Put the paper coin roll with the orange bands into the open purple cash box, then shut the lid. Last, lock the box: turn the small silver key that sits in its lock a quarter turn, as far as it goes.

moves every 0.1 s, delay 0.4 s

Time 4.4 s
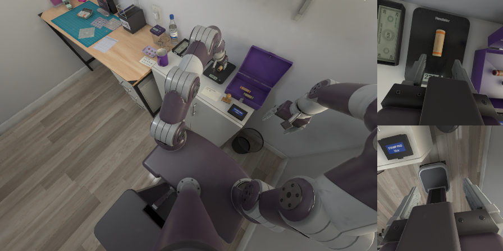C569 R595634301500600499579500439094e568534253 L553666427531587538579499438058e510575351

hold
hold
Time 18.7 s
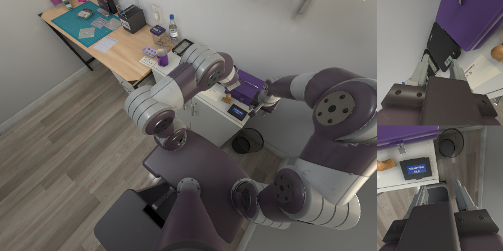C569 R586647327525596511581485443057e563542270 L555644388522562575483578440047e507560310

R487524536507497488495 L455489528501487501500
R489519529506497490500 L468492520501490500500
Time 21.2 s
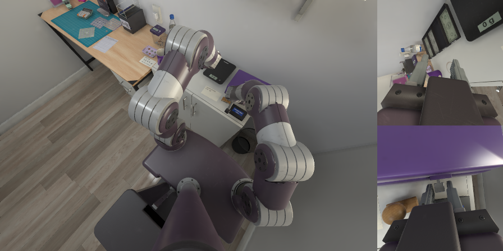C569 R584680360552580530579469447029e554580298 L521636411496562578503578438050e497556318

R500499499501500501500
R500499499503500505500
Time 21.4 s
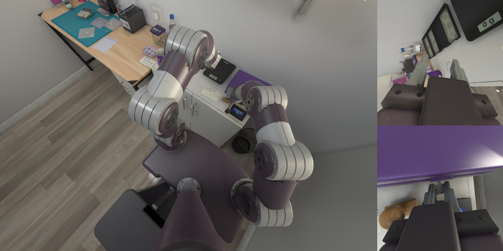C569 R585681360552580530579469446020e554580298 L521636411496562578503578438050e497556318

R500499499507500510500
R500499499509499513500
R500499500511500515500
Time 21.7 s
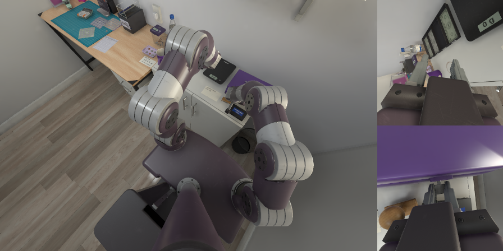C569 R585681360552580530579469446020e554580298 L521636411496562578503578438050e498556318

R500498500512500517500
R500498500512500518500
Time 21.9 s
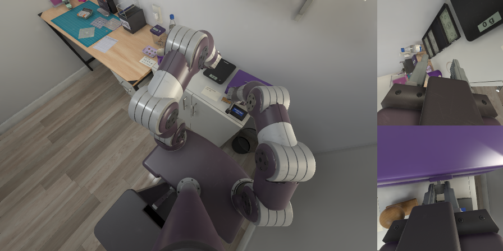C569 R585681360548581533580475446020e555580298 L521636411496562578503578438050e498556318

R500498500512500519500
R499498500513500520500
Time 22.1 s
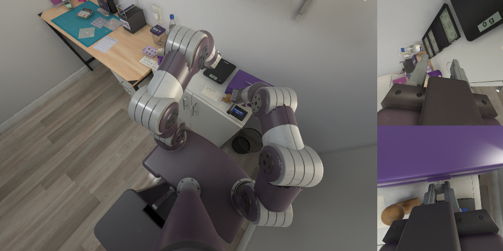C569 R584681360537583541582491444020e559578294 L521636411496562578503578438050e498556319

R499498500513500520500
R499498499512500519500
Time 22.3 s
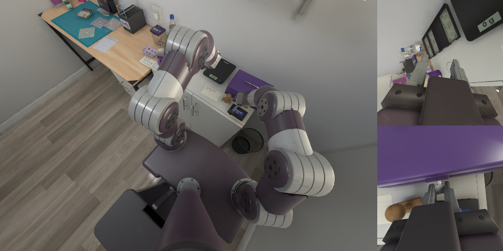C569 R584681361529583547583503444020e561578292 L521636411496562578503578438050e498556319

R500498499512500519500
R500498499512500519500e512517489
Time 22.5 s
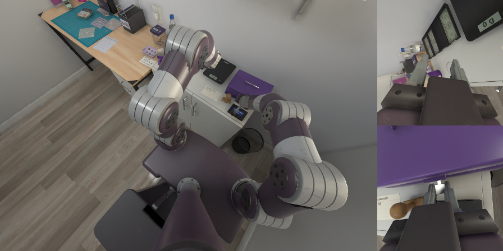C569 R584681361517582555581520445020e564580286 L521636411496562578503578438050e498556319

R500498499512500517500e513510497
R500498500511500516500 Le502498502
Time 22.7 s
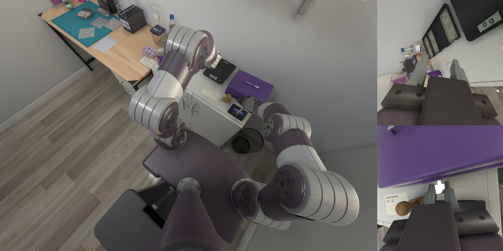C569 R583681361505578562577537448020e567586278 L521636411496562578503578438050e497556319

R500498500509500514500e512508503
R501498499508500512500
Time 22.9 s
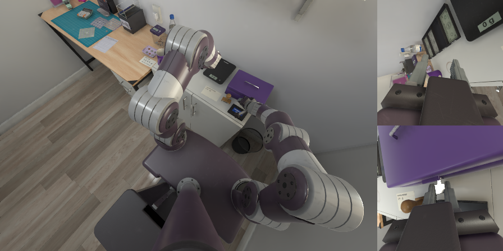C569 R583680361494572569571552452020e569591273 L521636411496562578503578438050e497556319

R501498499505500507500e507504503
hold
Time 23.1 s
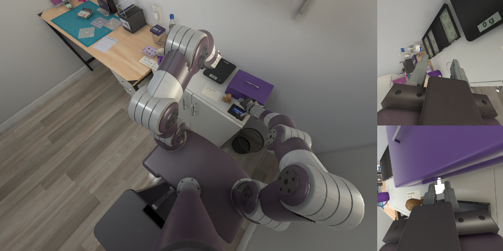C569 R583680361485564575564565458020e572593272 L521636411496562578503578438050e497555318

hold
hold
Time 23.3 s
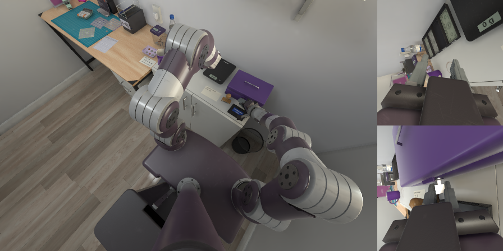C569 R583680361480557579557573462020e574596272 L521636411496562578503578438050e498555319

R501498499500501501510
R501498499500501501506
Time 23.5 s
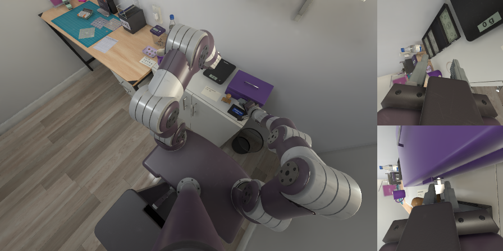C569 R583681361477554581554576464020e576597273 L521637411496562578503578438050e498556319

R500499499500500499500
R500500500495500491500
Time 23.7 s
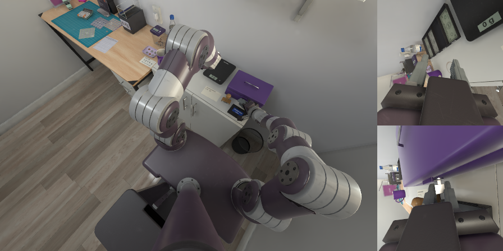C569 R583681361477554581554576464020e576597273 L521637411496562578503578438050e498556319

R500500500489500483500
R499500498484500478500
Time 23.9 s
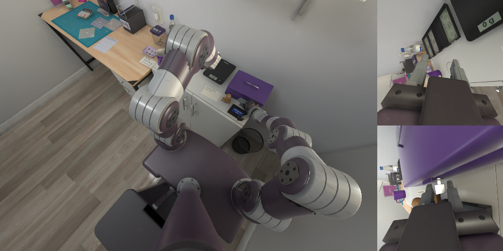C569 R583680361477554581553576463030e576597273 L521637411496562578503578438050e498556319

R500500498482500475496
R501500498481501473500
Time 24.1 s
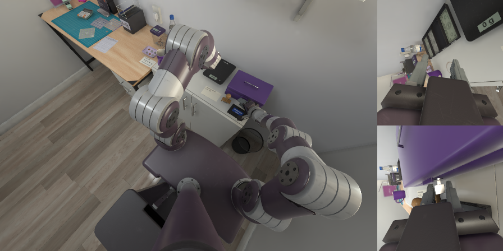C569 R583681361481558579557572461026e574596273 L521637411496562578503578438050e497556319

R501500498482501473500
R501499498483500476500
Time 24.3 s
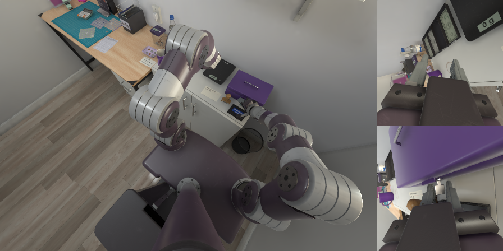C569 R583681361491569572568557454026e571591274 L521637411496562578503578438050e498556319

R501499498486500480500e484491524
R500499498492500488500
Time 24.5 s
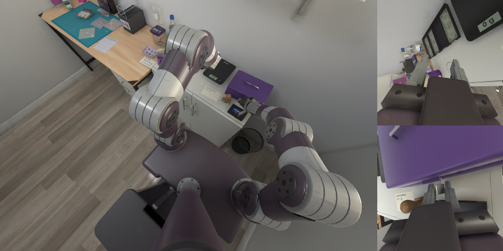C569 R584681361502577564576541449022e570588276 L521637411496562578503578438050e498556319

R499499498497500496478
hold
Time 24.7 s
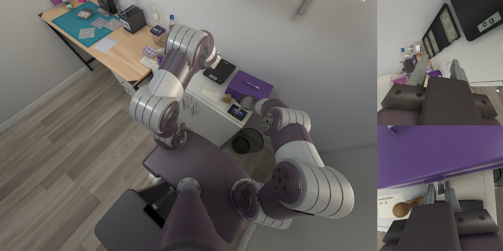C569 R584681361518582554582518445022e565583282 L521637411496562578503578438050e498556319

hold
hold
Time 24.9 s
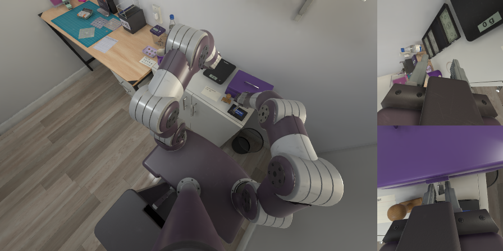C569 R584681360529584546583502444022e562580287 L521636411496562578503578438050e498555319

hold
R500500500503500504500
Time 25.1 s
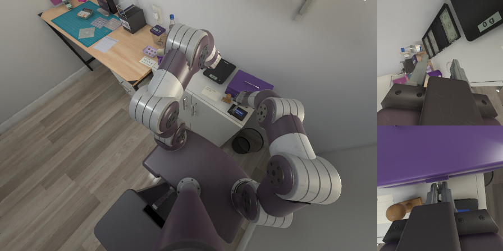C569 R584680360530584545583500444002e561580288 L521636411496562578503578438050e498555319

R500500500505500506500
R500500500504501506500
hold
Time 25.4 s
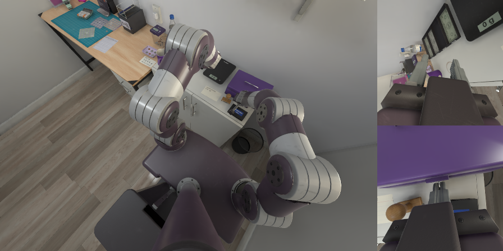C569 R584680360531584545583499444002e561580288 L521636411496562578503578438050e498555319

hold
R500500500502501503515
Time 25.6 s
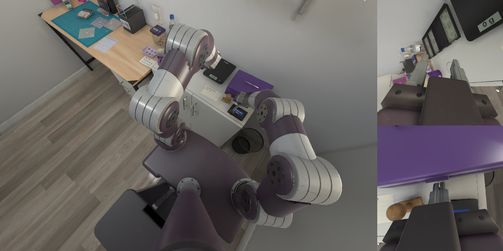C569 R584680360529584546583502444002e561580288 L521636411496562578503578438050e498555319

hold
hold
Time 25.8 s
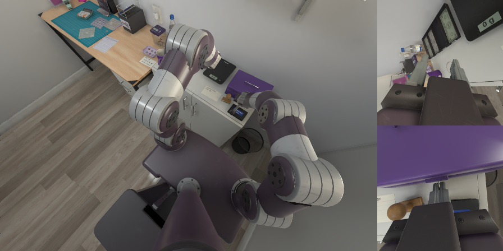C569 R584680361528584547583504444002e562580287 L521636411496562578503578438050e498555319

hold
R499496498501500501504
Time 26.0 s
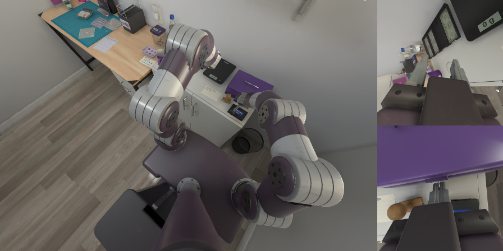C569 R584680361528584547583504444003e562580287 L521636411496562578503578438050e498555319

R496486493
R494475487500500500507
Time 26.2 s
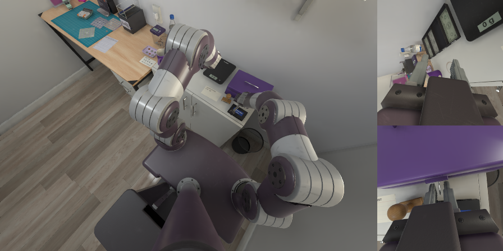C569 R584681361527584548583506444018e562580287 L521636411496562578503578438050e498555319

R494465487
R496457491500500500508
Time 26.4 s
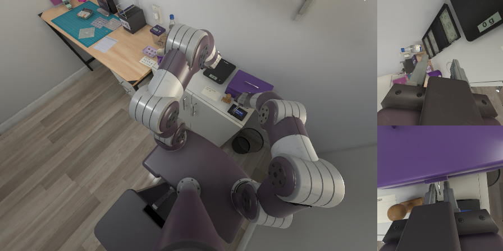C569 R584681361526584548582507444022e562580287 L521636411496562578503578438050e498555319

R497453493
R498455494499500500503
